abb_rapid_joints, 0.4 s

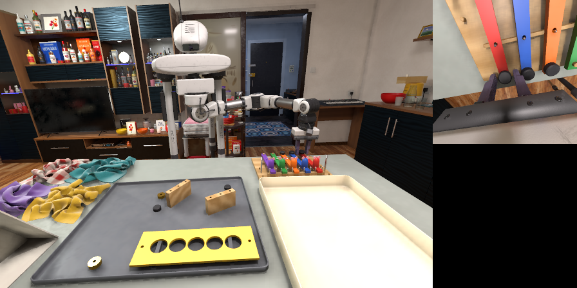R joints -98 95 89 90 87 96 22, 557 450 50, -10 2 -100, -24 -97 1, 35. Torso joints 551. Base. Camera 1324 -146 411, -92 21 -33, 23 97 -4
MoveAbsJ [-97.7,95.2,89.3,89.5,86.6,96.0,22.0], vmax, fine, tool0;
g_MoveTo 35.4;
Set_torso [550.5];
Set_base [0.0,0.0,0.0];

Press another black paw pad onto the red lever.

MoveAbsJ [-89.1,100.4,97.3,83.4,85.4,102.3,21.0], vmax, fine, tool0;
Set_torso [554.8];
Set_base [-0.1,0.0,0.0];
